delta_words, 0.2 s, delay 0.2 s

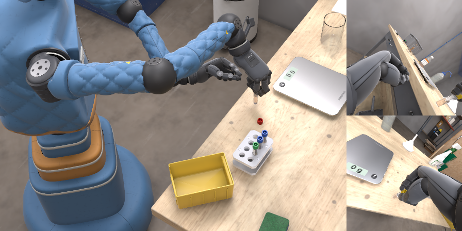R 159 1332 1153, 0 100 0, 67 0 -74, 10, tips 17 32 123, 24 55 124, 6 61 124, -13 40 66. L 106 1427 1287, 82 0 -58, -58 0 -82, 0, tips 17 -41 123, 24 -52 125, 6 -50 124, -13 -41 61. Camera 1409, -6 78 62, 100 7 0

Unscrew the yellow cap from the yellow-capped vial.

R up 3 away 1 close 10t501511497i500495498m500494497r500500495 Lt501498499i500502499m500500499r500500500
